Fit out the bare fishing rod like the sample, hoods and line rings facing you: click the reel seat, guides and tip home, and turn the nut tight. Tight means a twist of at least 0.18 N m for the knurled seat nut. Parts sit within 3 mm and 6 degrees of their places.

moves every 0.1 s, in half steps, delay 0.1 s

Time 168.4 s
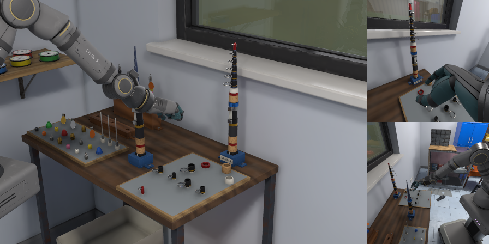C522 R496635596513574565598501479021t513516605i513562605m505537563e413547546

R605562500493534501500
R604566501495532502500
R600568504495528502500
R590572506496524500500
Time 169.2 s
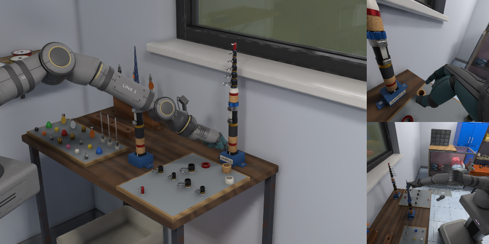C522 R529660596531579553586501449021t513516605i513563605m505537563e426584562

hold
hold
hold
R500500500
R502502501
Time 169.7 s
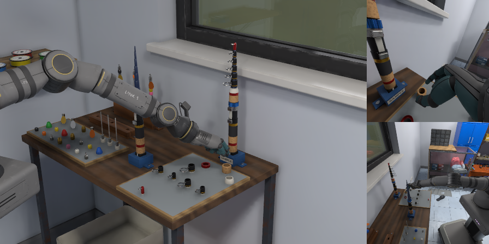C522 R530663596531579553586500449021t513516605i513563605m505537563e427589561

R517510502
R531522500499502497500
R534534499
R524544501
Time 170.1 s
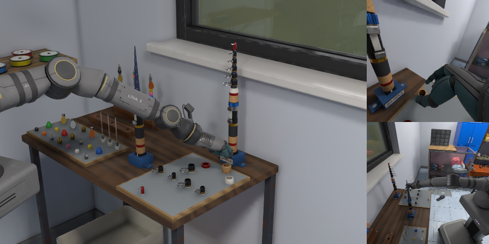C522 R533665596532579553586500449021t513516605i513563605m505537563e429593560

R511542501500500500500
R504538500
R500528500
R500522500
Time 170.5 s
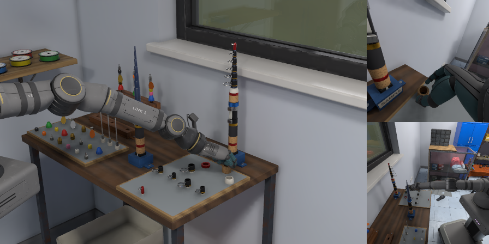C522 R536672596532579552586500448021t513516605i513563605m505537563e431603557

hold
R500506500
hold
hold
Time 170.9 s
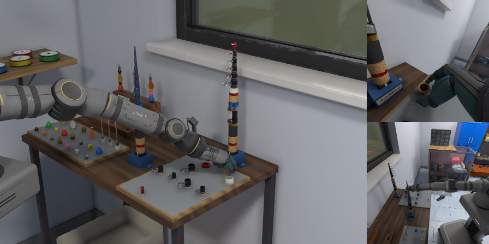C522 R536675596532579552586500448021t513516605i513563605m505537563e432606556

hold
Rt500506500i500495500
hold
Ri500495500
Rt500505500i500495500
Rt500503499i500496499
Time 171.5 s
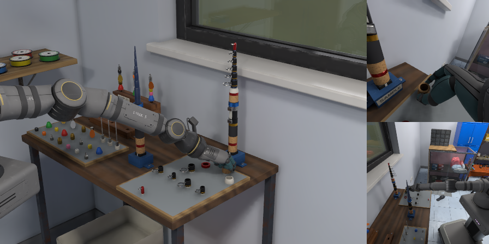C522 R536675596532579552586500448015t513520605i513559605m506537563e432606556

Rt500508498i501491498m500500498
Rt501513496i502487496m500500497
Rt501514496
Rt501514496i501486496m500500497
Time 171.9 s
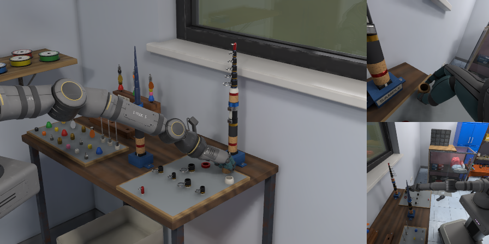C522 R536675596532579552586500448012t513522604i513557605m506537560e432606556

Ri501486496
Rt501513497m500500497
hold
hold
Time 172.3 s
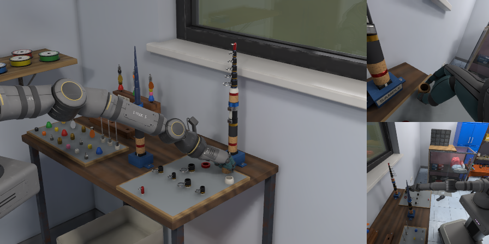C522 R536675596532579552586500448012t513522604i512557605m506537557e432606556

Rm500500498
hold
R498498499
Rm500500498
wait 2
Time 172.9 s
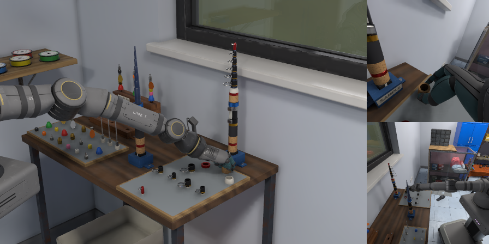C522 R536675596532579552586499448012t513522604i512557605m506537555e432606556

R500488500
R499470497
R496444498500496500500
R489420499500494500500
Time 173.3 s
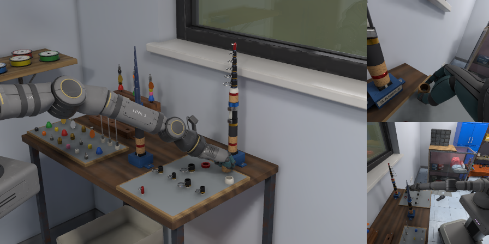C522 R536673596532579552586500448012t513522604i512557605m506537553e431604557

R480396504500492500500
R472380507500490500500
R465370512500490500500
R460370514499490502500
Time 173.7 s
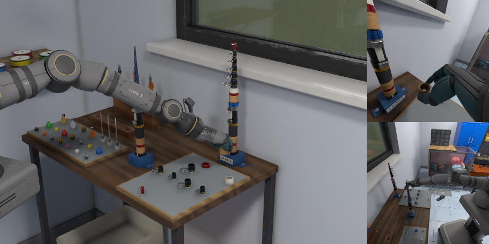C522 R534659596531579554587499451012t513522604i512557605m506537553e429586559

R456372518499490502500
R450374520499488502500e459400474
R446376525500488500500e454408471
R442380528500488500500
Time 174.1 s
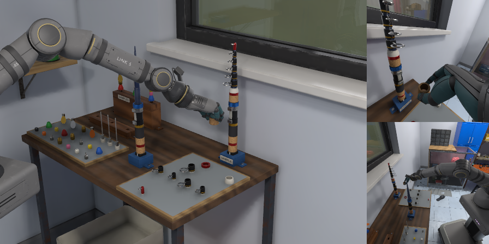C522 R526637599527579555590499457012t513522604i512557605m506537553e422566557

R439382530500488500500
R435386533499488502500
R431390533499486502500
R425394535500486500500
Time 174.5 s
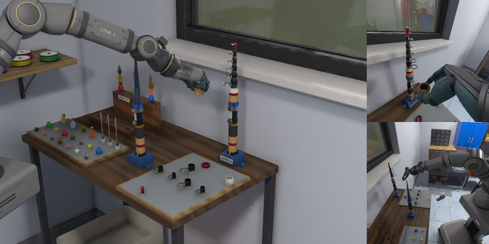C522 R514613605522579557593499464012t513522604i512557605m506537553e413552552

R420398537500484500500
R416402537500482500500
R409408536499478502500
R406412534499476502500
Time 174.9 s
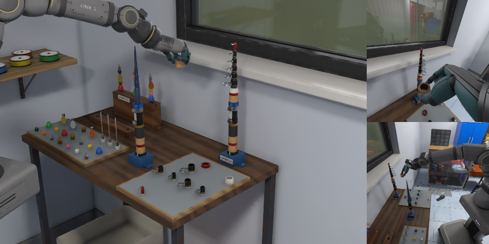C522 R501595611517579559596499473012t513522604i512557605m506537553e403543546

R398420531500470500500
R397432526500468500500
R403454517500466500500
R416476508499468502500
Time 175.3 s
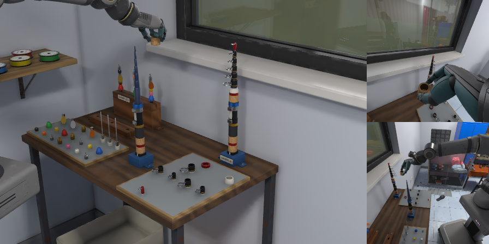C522 R483581617507579561599499490012t513522604i512557605m506537553e395536537

R444502502499474502500
R467518500
R487520498502492501500
hold
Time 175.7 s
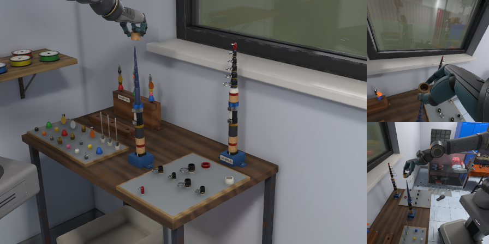C522 R471579618497579561600499505012t513522604i512557605m506537553e393533530

hold
hold
hold
hold
hold
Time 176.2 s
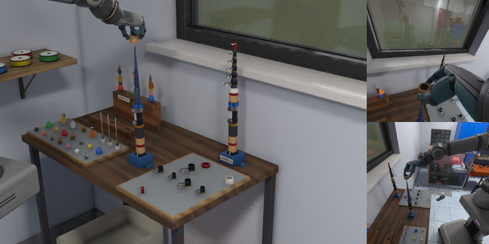C522 R470581618496579562600500507012t513522604i512557605m506537553e393533529

hold
R502500501
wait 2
R502512501
R502526501
R502548501
R502568501
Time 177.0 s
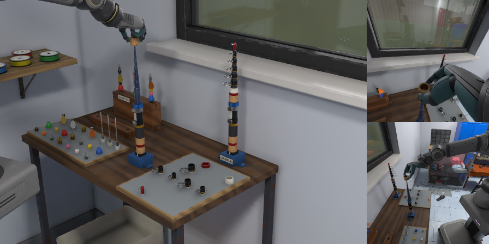C522 R470583618496579562600500507012t513522604i512557605m506537553e393533530

R502592501
R502612501
R502624501
R500624500
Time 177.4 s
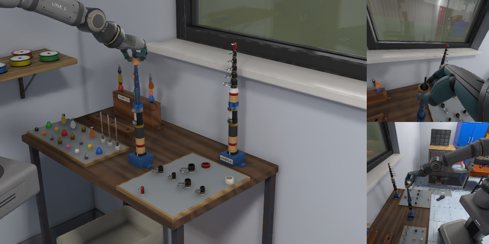C522 R470597619496579562600500507012t513522604i512557605m506537553e394535533

R501616498
R501602498
R501582498
R502562501
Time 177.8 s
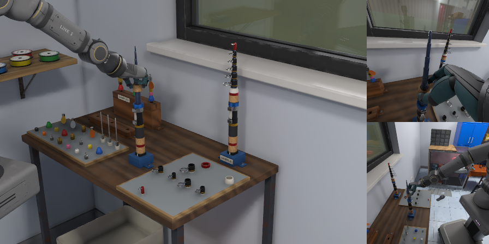C522 R470618618496579562600500507012t513522604i512557605m506537553e400539540

R500544500
R500530500t500510498i502490498
R500516500t500504499i501497499
Rt500499500i500501500
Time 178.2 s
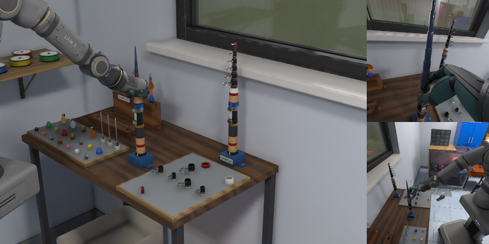C522 R470627618496579562600500507013t512521604i513557605m506537553e403542543

hold
Rt500498500i499501500
Rt500498500i500502500
Rt500495500i500505500m500500501
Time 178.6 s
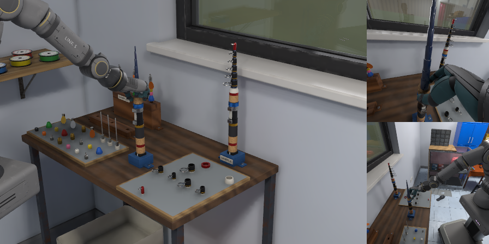C522 R470628618496579562600500507016t512519604i512559605m506537553e404542544

Rt500496500m500499505
Rm500499506
Rm500499506
Rm500500504
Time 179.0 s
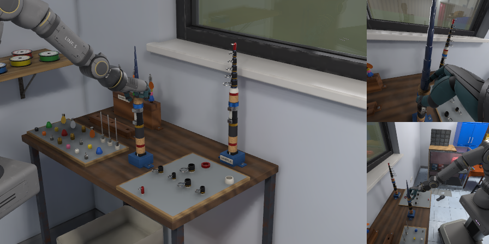C522 R470628618496579562600500507021t512516604i512563605m506536558e404542544

hold
Rm499501502
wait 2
R502498483
R505496467
